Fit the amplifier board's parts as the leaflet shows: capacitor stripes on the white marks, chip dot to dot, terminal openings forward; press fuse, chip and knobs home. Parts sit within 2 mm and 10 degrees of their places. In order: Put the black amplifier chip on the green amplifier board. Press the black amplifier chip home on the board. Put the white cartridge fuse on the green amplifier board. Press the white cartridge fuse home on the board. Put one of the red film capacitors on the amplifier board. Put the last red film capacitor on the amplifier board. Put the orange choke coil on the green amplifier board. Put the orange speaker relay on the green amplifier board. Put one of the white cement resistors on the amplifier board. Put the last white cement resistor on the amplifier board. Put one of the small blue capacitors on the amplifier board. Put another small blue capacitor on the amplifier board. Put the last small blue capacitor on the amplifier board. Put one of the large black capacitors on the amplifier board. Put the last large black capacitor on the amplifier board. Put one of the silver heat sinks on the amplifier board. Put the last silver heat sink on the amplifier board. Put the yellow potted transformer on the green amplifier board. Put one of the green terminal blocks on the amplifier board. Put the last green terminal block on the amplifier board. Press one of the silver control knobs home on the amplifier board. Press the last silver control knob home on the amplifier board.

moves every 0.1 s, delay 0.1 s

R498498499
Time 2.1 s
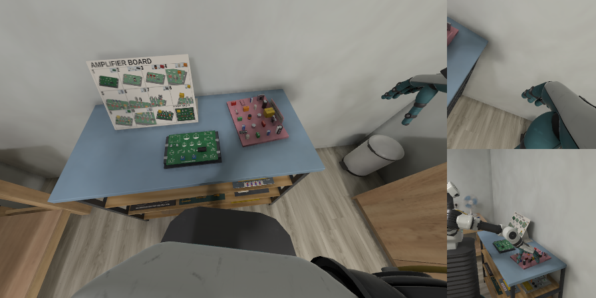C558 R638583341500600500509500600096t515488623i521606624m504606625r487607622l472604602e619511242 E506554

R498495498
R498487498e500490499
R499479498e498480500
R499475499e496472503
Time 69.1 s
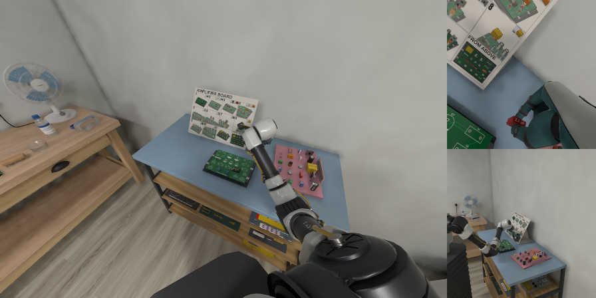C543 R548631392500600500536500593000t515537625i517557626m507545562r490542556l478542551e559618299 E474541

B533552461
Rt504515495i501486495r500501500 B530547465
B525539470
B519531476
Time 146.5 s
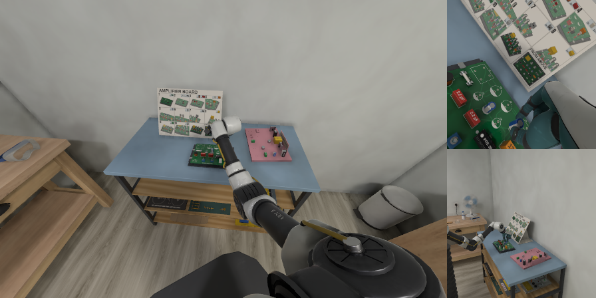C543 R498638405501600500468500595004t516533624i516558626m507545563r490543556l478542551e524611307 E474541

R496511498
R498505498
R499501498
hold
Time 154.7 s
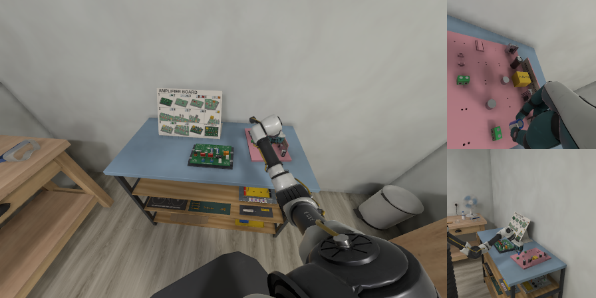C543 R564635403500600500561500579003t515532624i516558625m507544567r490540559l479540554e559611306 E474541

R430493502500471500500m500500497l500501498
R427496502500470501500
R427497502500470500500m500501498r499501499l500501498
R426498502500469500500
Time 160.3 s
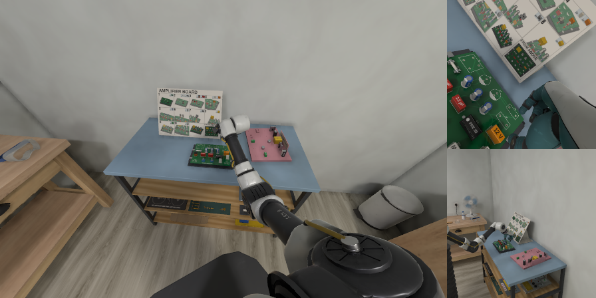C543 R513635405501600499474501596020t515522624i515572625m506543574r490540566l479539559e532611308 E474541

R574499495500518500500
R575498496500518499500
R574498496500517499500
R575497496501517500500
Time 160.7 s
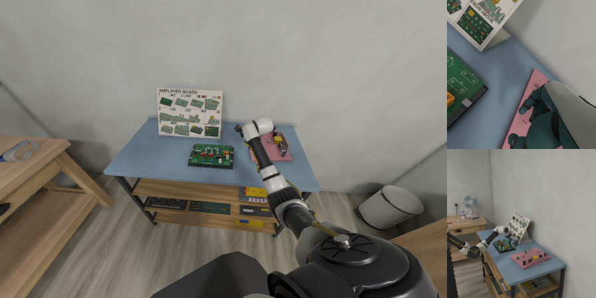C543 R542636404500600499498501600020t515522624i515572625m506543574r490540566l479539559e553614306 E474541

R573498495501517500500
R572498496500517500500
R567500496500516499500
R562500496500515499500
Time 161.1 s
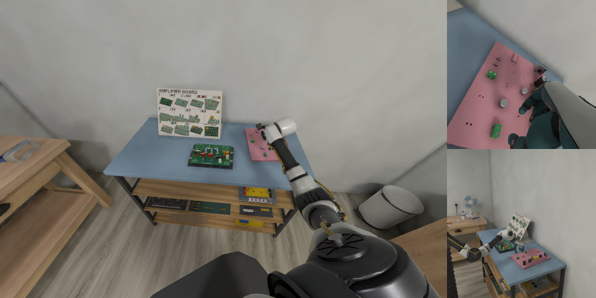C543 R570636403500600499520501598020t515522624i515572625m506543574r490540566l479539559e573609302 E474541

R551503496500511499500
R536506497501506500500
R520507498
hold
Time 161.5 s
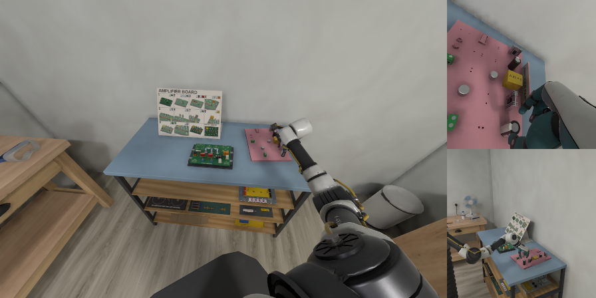C543 R588638402500600500533500594020t515522624i515572625m506543574r490540566l479539559e584603299 E474541

R501499499
hold
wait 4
R499497499
hold
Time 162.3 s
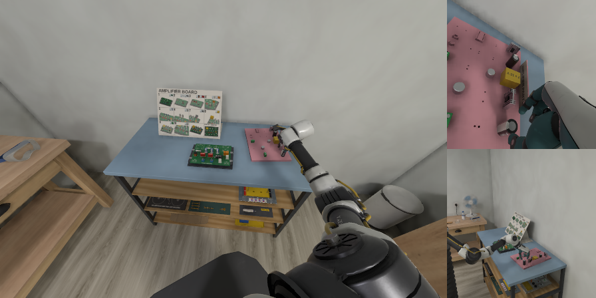C543 R589639402500600500533500595020t515522624i515572625m506543574r490540566l479539559e586603299 E474541

hold
hold
R499502498
R499507498
R499511498
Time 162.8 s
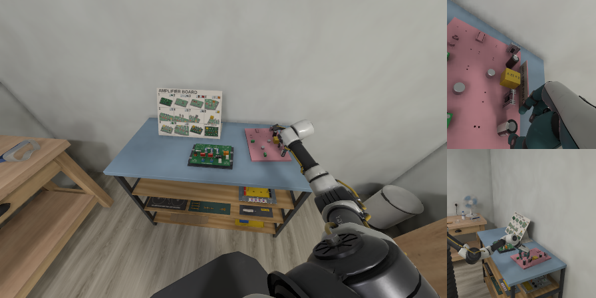C543 R589639403500600500533500595020t515522624i515572625m506543574r490540566l479539559e586603299 E474541

R499511499
R499510499
R499508498
R499504498
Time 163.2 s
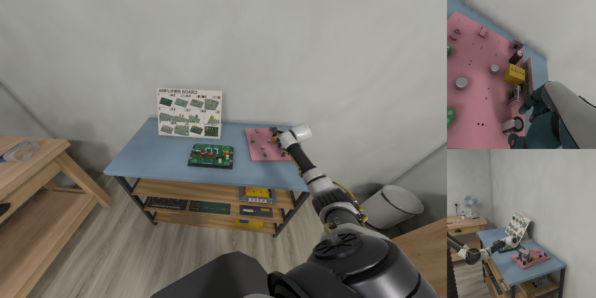C543 R589644402500600500533500595020t515522624i515572625m506543574r490540566l479539559e584605298 E474541

hold
hold
hold
Rt500505500i500496500
hold
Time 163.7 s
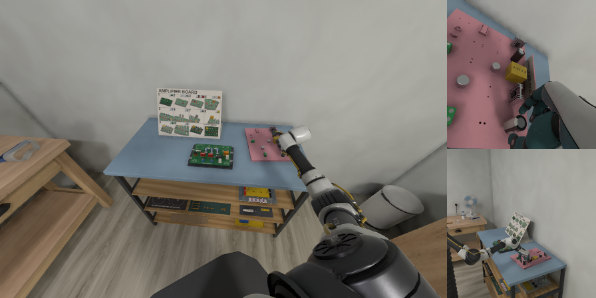C543 R589645402500600500533500595020t515522624i515572625m506543574r490540566l479539559e584605298 E474541

Ri500496500
Rt500504500i500495500
Rt500504500
Rt500504500i500495500
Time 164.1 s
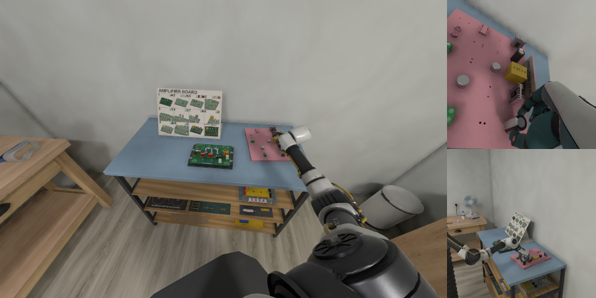C543 R589645402500600500533500595012t515528624i515567625m506543574r490540566l479539559e584605298 E474541

Rt500502499i500497499
R500498499t501508498i501491498m500500498r500500499l500501499
Rt501514495i502485495m500500497r500500497l500500497
Rt502517495i503484495m500500497
R499493499t502517495i503484495m500500497r500500497l501500497
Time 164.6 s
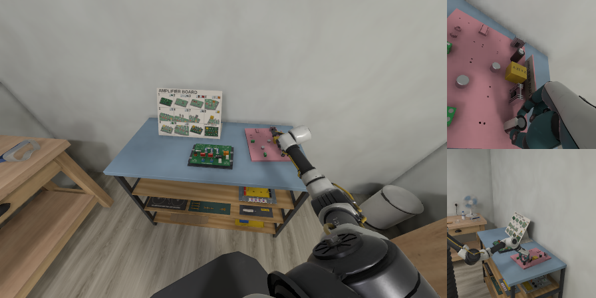C543 R589645402500600500533500595009t515529624i515564625m506543573r490540565l479539558e584605298 E474541

R498485499m500500497r500500497
R491477497500498500500m500500497l501501498
R478472494500493500500m500500497r500500497l500500498
R465473491500487500500
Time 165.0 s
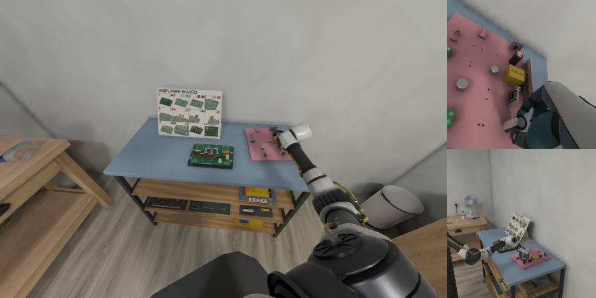C543 R588641402500600500532500595009t515530624i516564625m506543569r490540561l479539555e585604298 E474541

R454477490500483500500m500500497r500501497l500500498
R448482488499481500500
R442485488499480500500m500500497l500501498
R440486487500479500500m500501498r499501499
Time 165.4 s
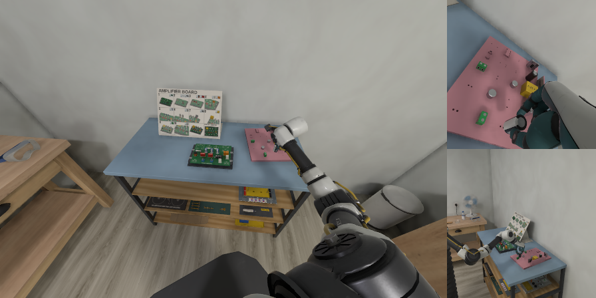C543 R572633399501600500512500599009t515530624i516564625m506543565r490541558l479540552e585605297 E474541

R436488487500479501500
R438488487500479501500
R443489488500480500500m500501499r500501499l500501500
R452490489500484500500
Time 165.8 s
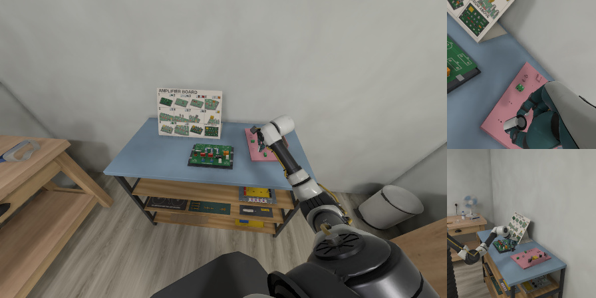C543 R549628394501600500485500599009t515530624i516564625m506544563r490541557l478540551e575611299 E474541

R466493492500491500500
R480495495
R491497497500499500500
hold
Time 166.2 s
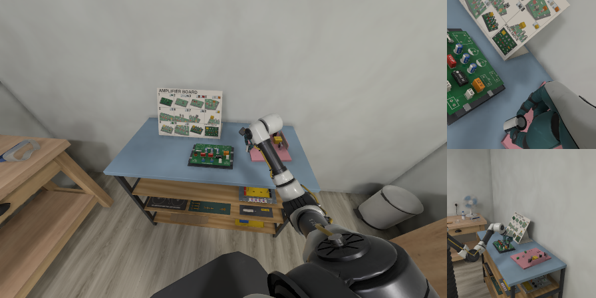C543 R535626391501600501470500595010t515530624i516564625m506545563r490542556l478541551e564615301 E474541

R500498499
hold
hold
hold
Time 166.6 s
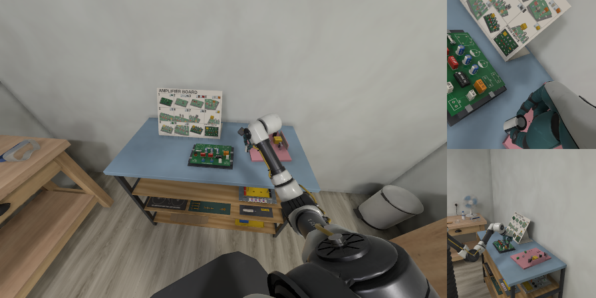C543 R534626391501600500470500595010t515530624i516564625m506545563r490542556l478541551e563615301 E474541

B501497501
B506488506
B513475513
Rt503516495i501484495r500501499 B520462520
B524452525
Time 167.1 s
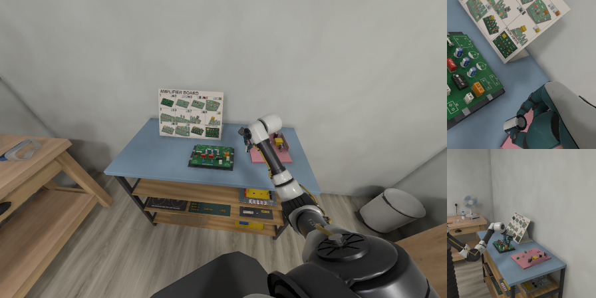C543 R535625392501600501470499595010t515530624i516564625m506545563r490542556l478541551e565615303 E474541

B528445529
B529444530
B529445530
R496496497500500500500 B527450527
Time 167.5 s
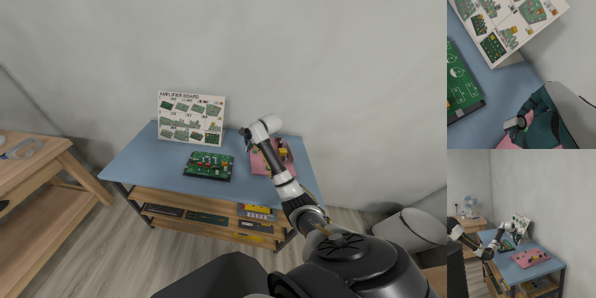C543 R534626391500600500470500595010t516530624i515564625m506545563r490543556l478541551e563615301 E474541

B522458522
R497496497 B516468517
B509481511
hold
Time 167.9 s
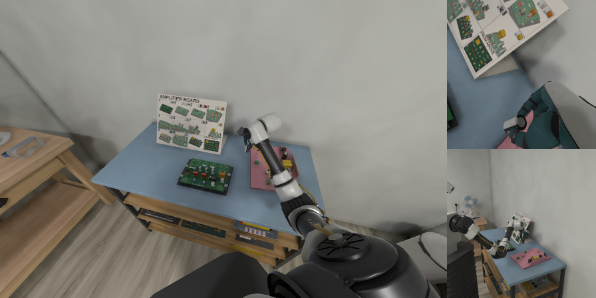C544 R533626390500600500470500595010t516530624i515564625m506545563r490543556l478541551e562615299 E474541

hold
hold
Rt500516495
hold
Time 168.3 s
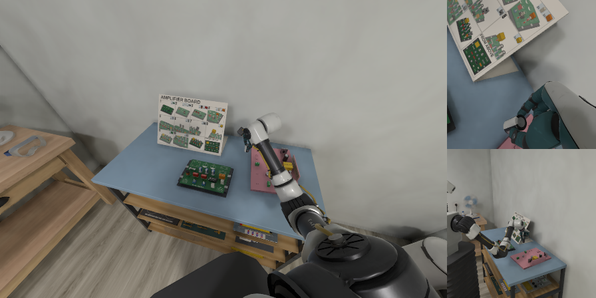C543 R533625391501600501470500595010t516530624i515564625m506545563r490543556l478541551e563615301 E474541

hold
hold
hold
hold
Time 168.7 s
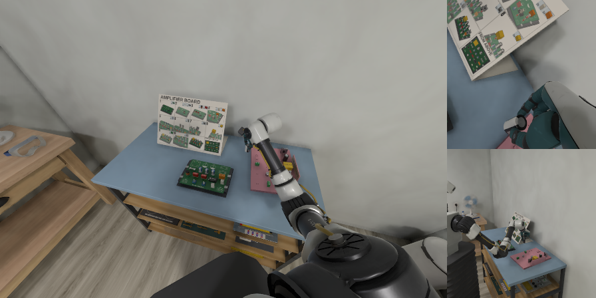C543 R534626391500600500470500595010t515530624i515564625m506545563r490543556l478541551e563615300 E474541

hold
hold
R489499497500498500500
R476500494500494500500
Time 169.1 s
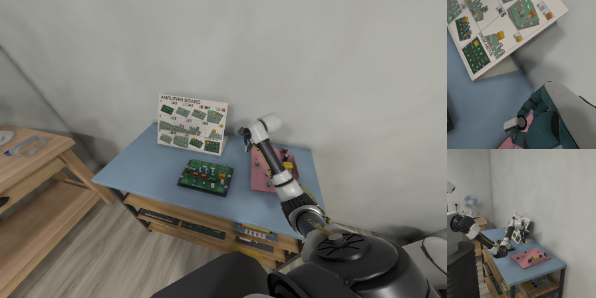C543 R534626391500600500470500595010t515530624i515564625m506545563r490543556l478541551e563615301 E474541

R456502490500487500500
R443503488500481500500
R432505486500478500500
R430506485500477500500
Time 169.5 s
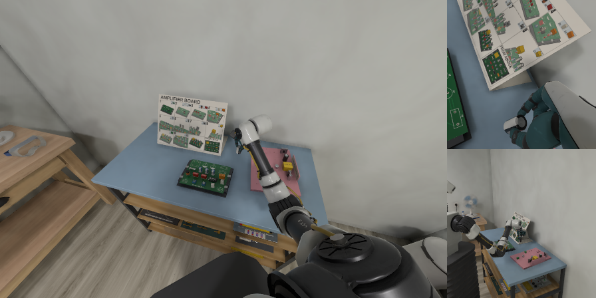C543 R519627388500600500455500590010t515530624i515564625m506545563r490543556l478541551e551618301 E474541

R431508485500477500500
R437509486500478500500
R444513488500479501500
R453517489500482501500
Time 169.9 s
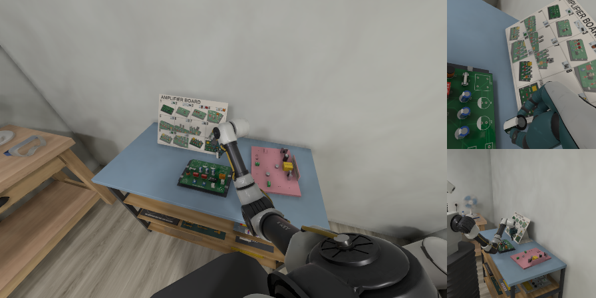C543 R493631383501600500430500572010t515530624i515564625m506545563r490543556l478541551e529619299 E474541

R468520492500488501500
R483517495500494500500
R494512498
R497506498
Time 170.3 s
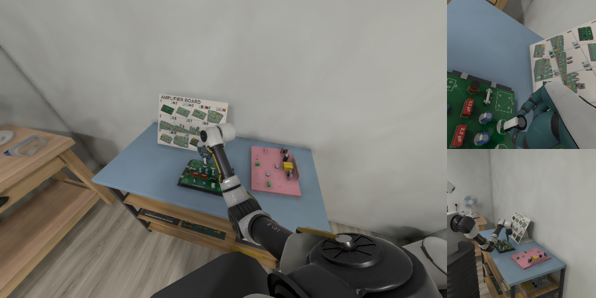C543 R480638380500600500419500558010t515530624i515564625m506545563r490543556l478541551e521619297 E474541

hold
hold
hold
Rt500515495i503483494
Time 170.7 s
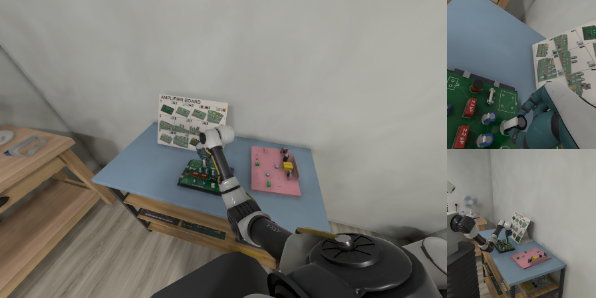C543 R479640380500600500419500558010t515530624i515564625m506545563r490543556l478541551e520619297 E474541

hold
R500499499501499500500
R500500499502496501500
R500500499502496501500
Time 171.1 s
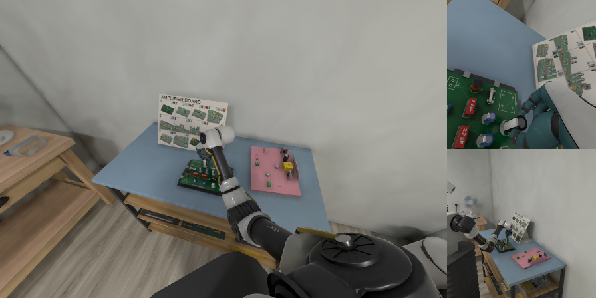C543 R479641380500600500418500557010t514530624i515564625m506545563r490543556l478541551e520619296 E474541

R500501499
R499501499
R499502499
R499503499
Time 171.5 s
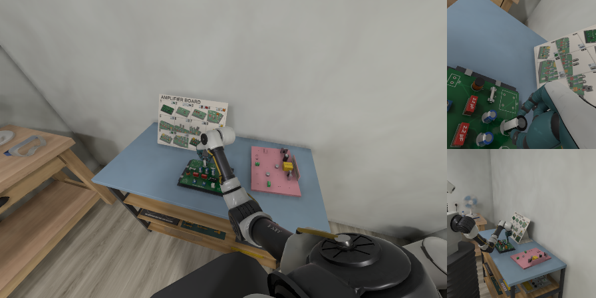C543 R479642380499600501416498555010t514530624i516564625m506545563r490543556l478541551e521620296 E474541

R500505498
R500506498
hold
Rt503516496i502485496
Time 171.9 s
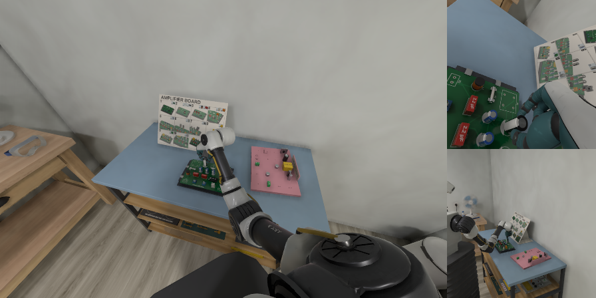C543 R479642381499600502416498555010t513529624i516563625m506545563r490543556l478541551e521620297 E474541

hold
hold
R500502498
R500499498
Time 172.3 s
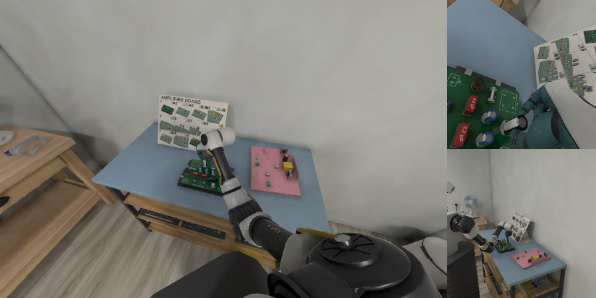C543 R479642381499600502416498555010t514530624i515564625m506545562r490543556l478541551e521620297 E474541

R500496499
R500495499
R500494499
hold
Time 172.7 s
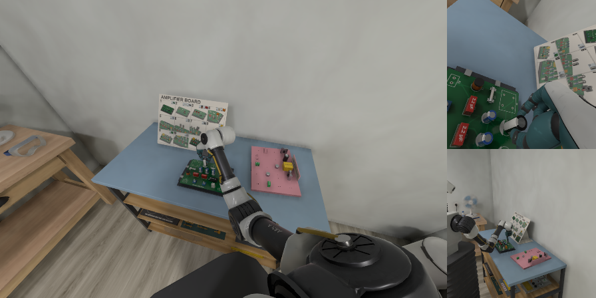C543 R479641380499600501416498555010t514530624i515564625m506545562r490543556l478541551e521619296 E474541

hold
hold
R499499498500503500500
R499500498500505500500
R498501498
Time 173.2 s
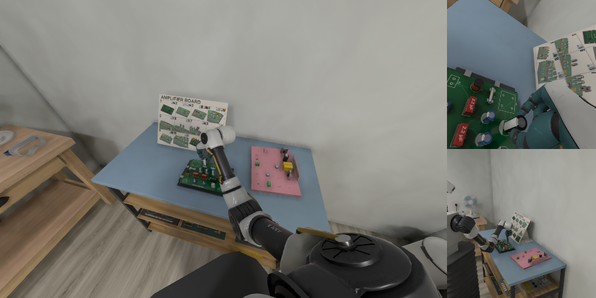C543 R479641380499600501417498556010t514530624i515564625m506545562r490543556l478541551e521619296 E474541

R499501498500502500500
R499502499
R500503499
hold
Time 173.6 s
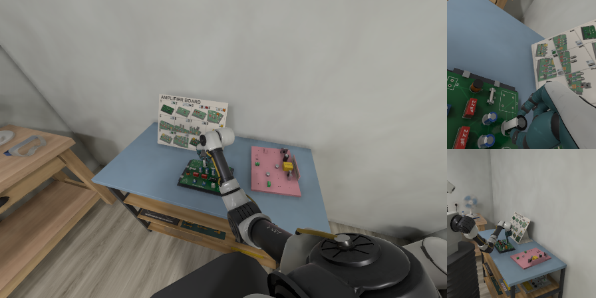C543 R479642380499600501419498559010t514530624i515564625m506545562r490543556l478541551e521620295 E474541

hold
hold
R500501499
R500503499
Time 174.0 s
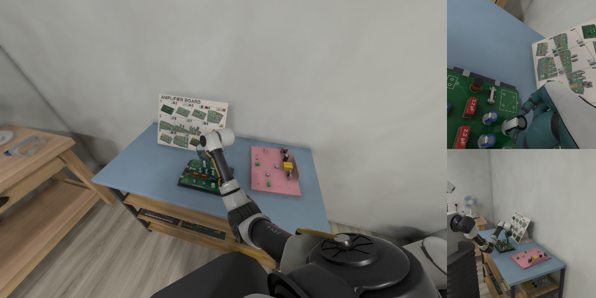C543 R479643380499600501419498559010t514530624i515564625m506545562r490543556l478541551e521620295 E474541

hold
hold
Rt502512497i502488496
Rt501504499i501496499
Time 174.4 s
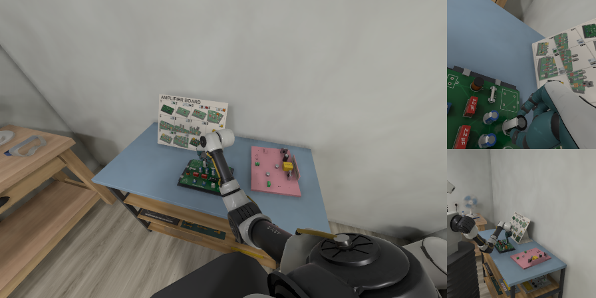C543 R479643380499600501419498559010t515530624i515564625m506545562r490543556l478541551e521620295 E474541

Rt500499500i500501500
R500499498t500497500i500503500
Rt500495500i500505500
Rt500494500i500506500m500499505r500498504l500499502
Rt500496500m500498507r500499504l501498505
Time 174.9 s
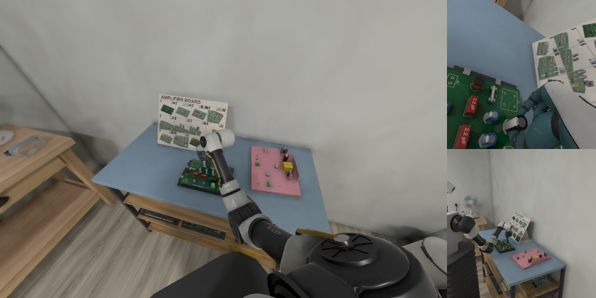C543 R479644380499600501419498559016t515525624i515568625m506545563r490543556l478541551e521620295 E474541

Rm500498507r500498507l500499504
Rm500500506
R499498499m500500505r500500503l500500502
R499496499r500500502
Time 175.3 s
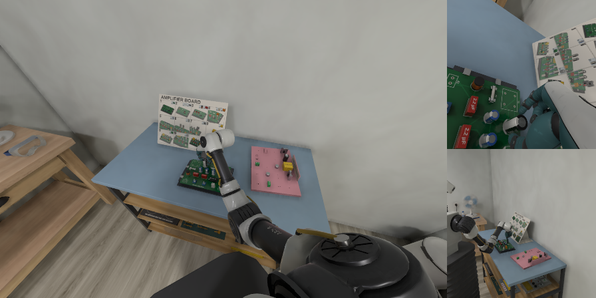C543 R479644380499600501419498559020t515523624i515572625m506543572r490540563l478540556e521620295 E474541

R500487499r500500502
R503477499500501500500r500500502l501500502
R514468501500508500500
R527468502500517500500r500500501
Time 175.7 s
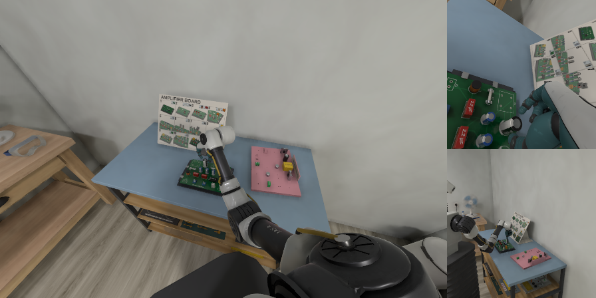C543 R480638380499600501420498560020t515522624i515572625m506543574r490541565l479540558e521620296 E474541

R543477504500526500500l500500501
R552490504500531500500
R558497505500534500500
R558499505500535500500
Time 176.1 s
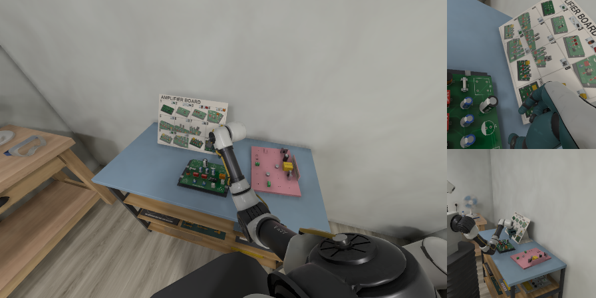C543 R497631382499600501446498584020t515522624i515572625m506543574r490540566l479540559e528622296 E474541

R558498506499534499500
R557498506499534499500
R558498506500534499500
R558499505500535499500
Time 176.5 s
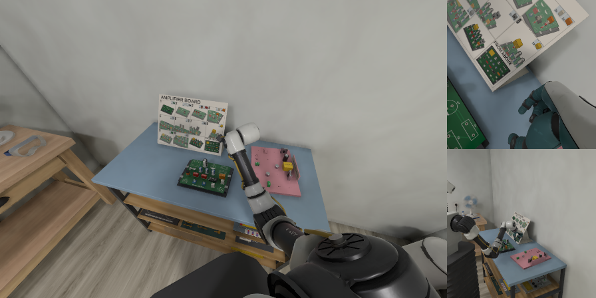C543 R520631385500600501489499599020t515522624i515572625m506543574r490540566l479540559e541624295 E474541

R559499505500535499500
R558498505500535500500
R559498506500535500500
R558498505500535500500
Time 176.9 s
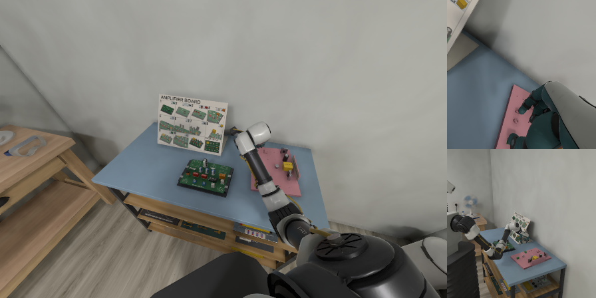C543 R542631387500600501535499594020t515522624i515572625m506543574r490540566l479540559e553622296 E474541

R558498505500535499500
R558498505500535499500
R558499506500535499500
R558501505500534500500
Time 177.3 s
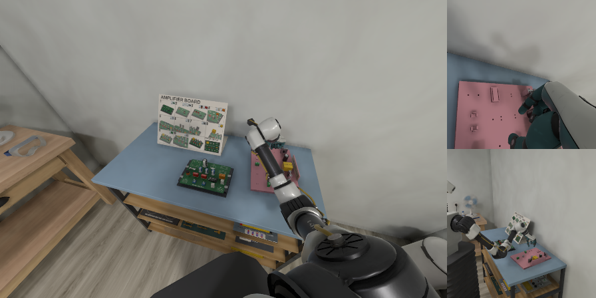C543 R565632390500600500574500567020t515522624i515572625m506543574r490540566l479540559e562616300 E474541

R555505505500532500500
R550509504500528500500
R535513503500519499500
R521515501500509499500
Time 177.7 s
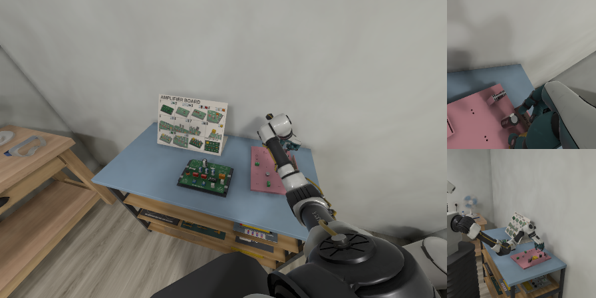C543 R586635392499600500595501532020t515522624i515572625m506543574r490540566l479540559e567609305 E474541

R508511499
hold
R499498498500500500500
hold
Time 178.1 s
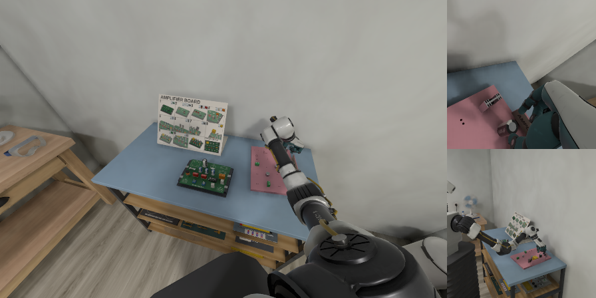C543 R590639393500600500596500528020t515522624i515572625m506543574r490540566l479540559e567608306 E474541

R499498499
hold
R499501499
R499504499
R499508498
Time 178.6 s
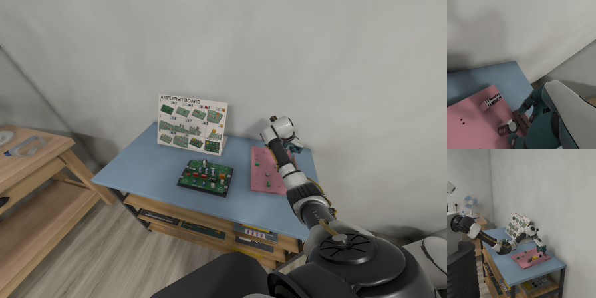C543 R590639393500600500596500528020t515522624i515572625m506543574r490540566l479540559e567608306 E474541

R499510498
R499511499
R499509499
R500506499
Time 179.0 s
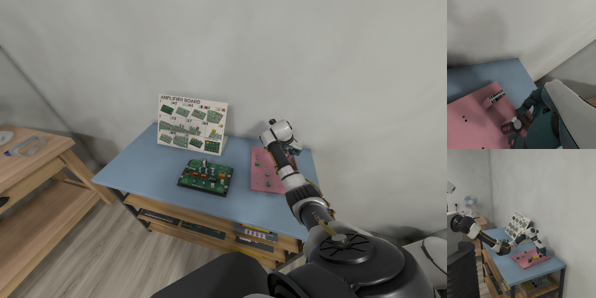C543 R590643393500600500596500528020t515522624i515572625m506543574r490540566l479540559e566609305 E474541

hold
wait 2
R499498498
hold
Rt500504500i499495500
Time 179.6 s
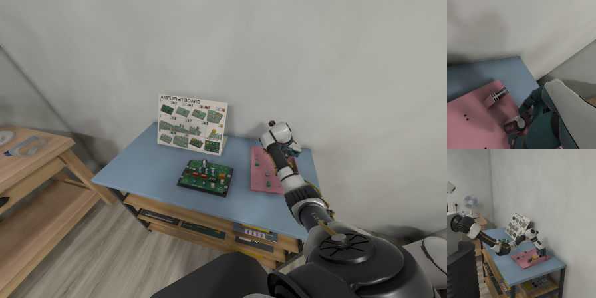C543 R590645393500600500596500528020t515522624i515572625m506543574r490540566l479540559e566610305 E474541

hold
Rt500504500i500495500
Rt500504500i500494500
Ri500494500
